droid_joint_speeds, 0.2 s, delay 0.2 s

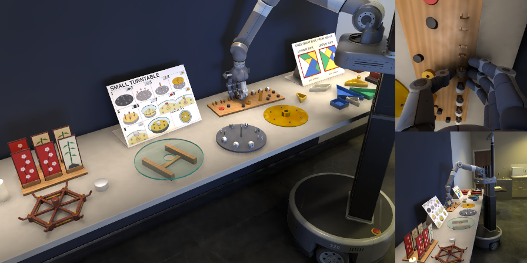R joints 6 66 7 87 -22 33 41, 647 -9 36, 0 0 -100, 76 -65 0, 27, tips 0 -26 175, 30 25 178, 0 25 178, -30 24 178. Torso joints 950. Base. Camera 79 1804 972, 35 -77 -53, -92 -40 -4

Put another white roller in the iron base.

[0.00, 0.00, 0.00, 0.00, 0.00, 0.00, 0.00, 0.87, 0.000, -0.014, 0.000, 0.000, 0.007, 0.005, 0.000, 0.005, 0.001, 0.000, 0.000, 0.000, 0.000, 0.000, 0.000, 0.00]
